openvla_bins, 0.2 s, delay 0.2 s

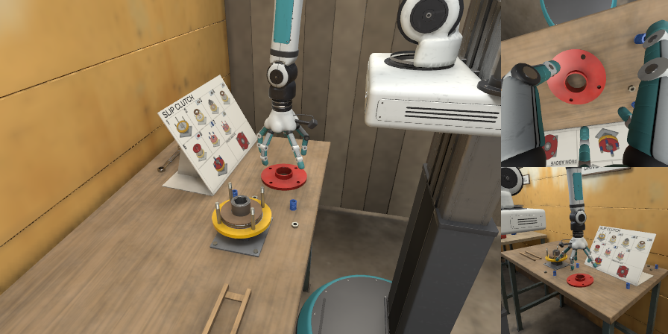R 99 -44 1018, 4 86 51, -99 8 -6, 124, tips 0 -70 147, 112 -37 129, 41 57 147, -41 57 146, -113 -36 129. Base. Camera 591, -4 -86 -51

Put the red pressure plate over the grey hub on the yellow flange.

129 129 129 128 128 128 201 128 128 128 128 128 128 128 128 128 128 128 128 128 128 128 128 128 128
